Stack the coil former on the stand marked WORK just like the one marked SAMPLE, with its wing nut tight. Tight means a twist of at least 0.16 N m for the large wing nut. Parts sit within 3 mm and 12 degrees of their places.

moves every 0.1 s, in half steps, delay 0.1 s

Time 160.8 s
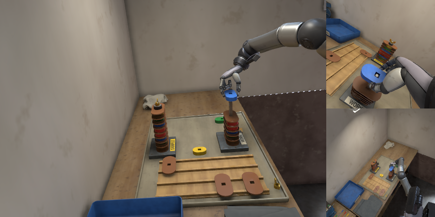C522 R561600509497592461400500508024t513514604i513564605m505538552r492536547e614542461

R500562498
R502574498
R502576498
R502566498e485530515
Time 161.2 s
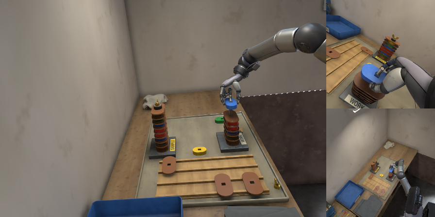C522 R561610509497592461400500508024t513514604i513564605m505538552r492536547e612545463

R502548498500500500500
R502528498
hold
hold
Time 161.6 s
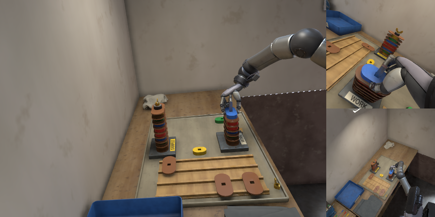C522 R561619509497592461400500508024t513514604i513564605m505538552r492536547e610548464

hold
hold
R502496498t501506499i500494499
Rt500501500i500500501
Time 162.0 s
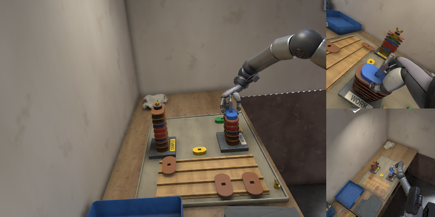C522 R561620509497592461400500508024t513514604i513564605m505538552r492536547e610549465

R500494498t500499500i500501500
R500490500t500497500i501502500
R501470506t500496500i500503500
R501446510t500492500i500508500m500499502r500499502
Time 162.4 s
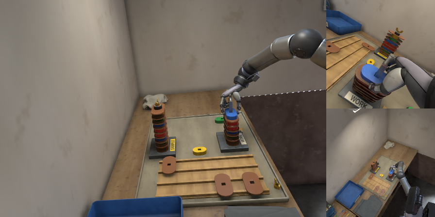C522 R561619509497592461400500508028t513512604i513566605m505538552r492536547e610549465

R499412506t500491500i500509500m500500505r500499504
R493390495m500500506r500499504e514466481
R483390461m500500505r500499505e508460455
R473408426m500500504r500499504e502458432
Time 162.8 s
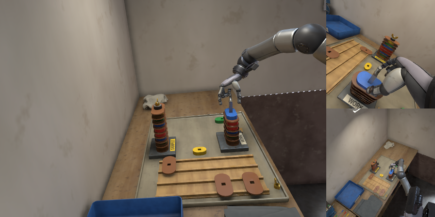C522 R560606510497592461400500508041t513503604i513575605m505537558r492535551e612545464

R465444395m500499504r500499503e496462412
R461476377r500500502e493470402
R460504369498498500500e491480402
R462522367e492488404
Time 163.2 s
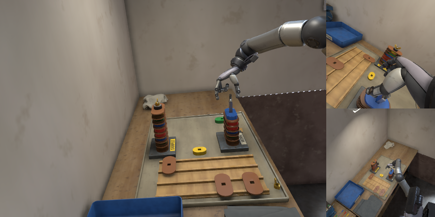C522 R555597495497592461400500508041t513502604i513576605m505536562r492534555e612539451

R462536367e492496408
R464546369e494502412
R465554373e493510418
R467562376e491516424
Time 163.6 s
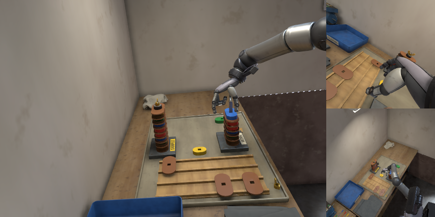C522 R549603474497592460400500507041t513502604i513576605m505536562r492534555e611537436

R468570382e490522431
R470580386500498500500e487530439
R471590396e481536447
R473600404e476544458
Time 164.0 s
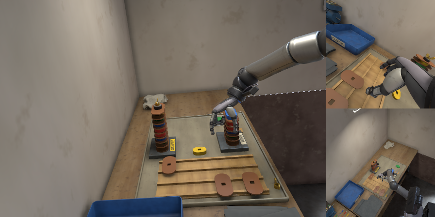C522 R543614456497592460400500506041t513502604i513576605m505536562r492534555e610540425

R476608416e473550466
R479612426e470556475
R485600443e471554485
R490582459e475546490
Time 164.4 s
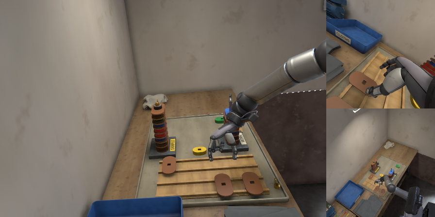C522 R539631443498592460400500506041t513502604i513576605m505536562r492534555e606548418

R496554476
hold
hold
hold
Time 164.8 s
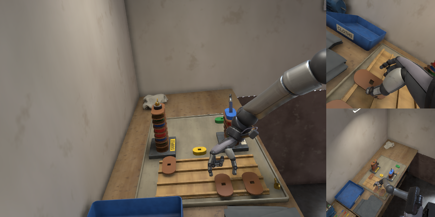C522 R538640439498592460400500506041t513502604i513576605m505536562r492534555e603553417

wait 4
R502498500
hold
hold
R502518500t500503500i500497500
R502540500t500508500i500492500m500500499r500500499
R502554498498500500500t500503500i500498500m500501500r500499500
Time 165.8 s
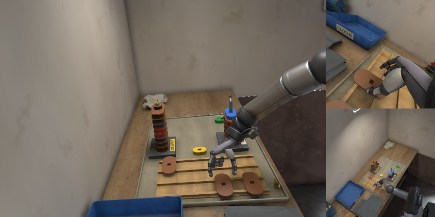C522 R538641439498592460400500506040t513503604i513575605m505536562r492534555e602554417

R500556498t500499500i500502500
R502540498m500500501r500500501
hold
hold
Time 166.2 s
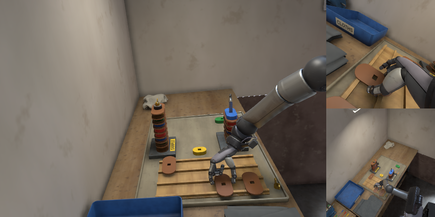C522 R538649439498591459400500506038t513505604i513574605m505537562r492533555e599559419

hold
hold
Rt500505500i500496500
Rt500506500i500495500
Ri500495500
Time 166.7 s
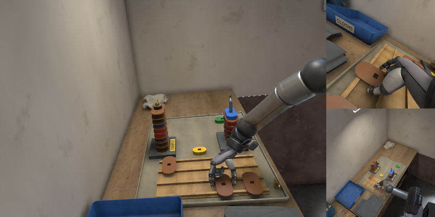C522 R538650439498591459400500506037t513505604i513573605m505537563r492534556e599560420

Rt500504500i500495500
Rt500503500i500496500m500500499r500500499
Rt500507500i500493500m500500497r500500497
R502494500i501493500
R505472506t501508500i501492500m500500497r500500497
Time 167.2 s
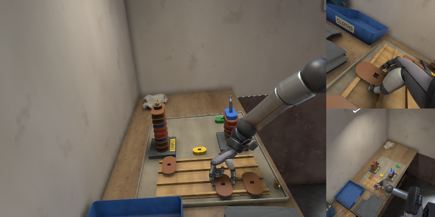C522 R538650439498591459400500506032t512509605i512569605m505537561r492534554e599560420

R507444515m500500497
R513412531r500500498e524450502
R518392549m500500497r500500498e529440507
R524382564e532438517
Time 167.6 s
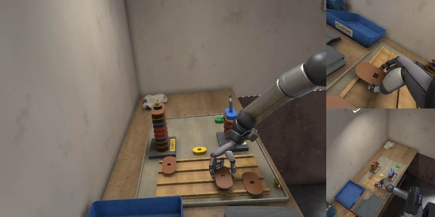C522 R539642442497591459400500506031t513509605i513569606m505537558r492534551e601555420

R527380576m500500498r500501498e531438527
R531384584e529444534
R532388588
R534390591
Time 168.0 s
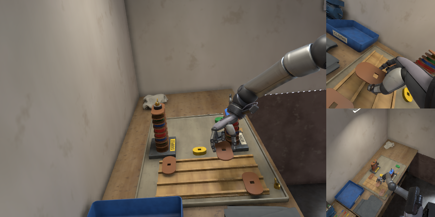C522 R543623454497591459400500506031t513509605i513569606m505537555r492535549e606546423

R534394593m500501499r500501499
R535396597e523468552
R535400599e521474554
R537406603e517480561
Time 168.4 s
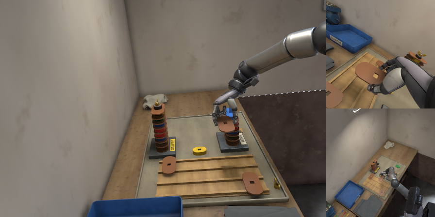C522 R548607469497591459400500506032t513509605i513569606m505538554r492536548e610539431

R540414607e516484571
R540424615502500500500e515492581
R543440621e516500591
R543466625e513512601
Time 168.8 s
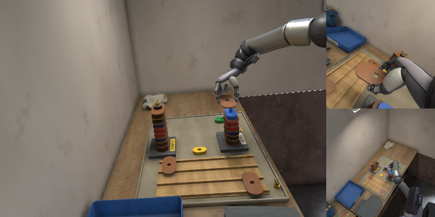C522 R553594486497591459400500506032t513509605i513569606m505538554r492536548e613536441

R543492623e511524605
R537516605e506530592
R529528582
R518524549
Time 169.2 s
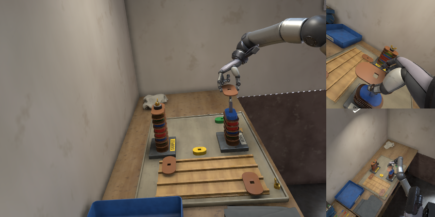C522 R559592505498591459400500506032t513509605i513569606m505538554r492536548e614539457

hold
R505504506
hold
hold
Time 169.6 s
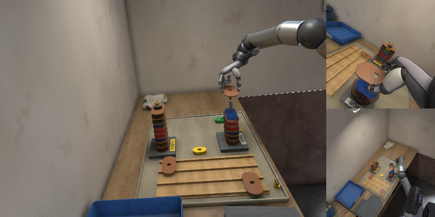C522 R561595510498591460400500506032t513509605i513569606m505538554r492536548e615541462

R502504498498500500500
R502510498496502500500
R502518498494502501500
R502524498
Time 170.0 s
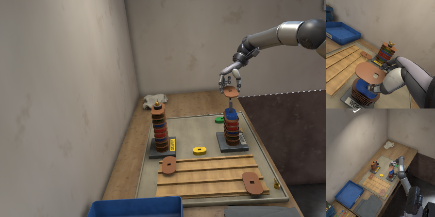C522 R561596510497591458400500506032t513509605i513569606m505538554r492536548e615541462

R500528498
R500526498
R500518498
R502510498
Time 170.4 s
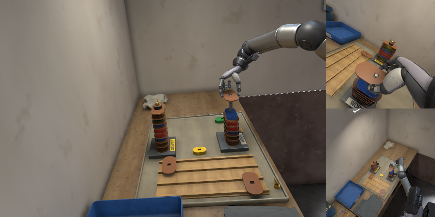C522 R561600510497590457400500507032t513509605i513569606m505538554r492536548e614543464

hold
hold
hold
R502504500498500500500
R502510500496498502500
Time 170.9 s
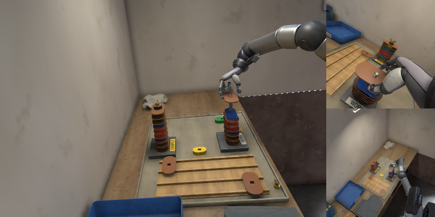C522 R561602510497590457400500507032t513509605i513569606m505538554r492536548e614543464

R502518500
R502522500
R502524498498500500500
R502526498e490516505
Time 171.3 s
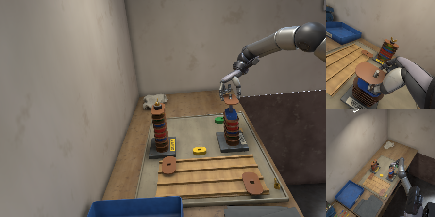C522 R561604510497589455400499506032t513509605i513569606m505538554r492536548e614544465

R502530498
R500534498
R500542498
R502546498
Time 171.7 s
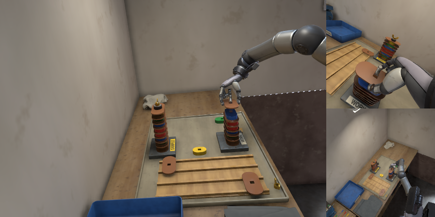C522 R561610510497589455400499506032t513509605i513569606m505538554r492536548e613546466

R502542498
R502534498
hold
R502510498
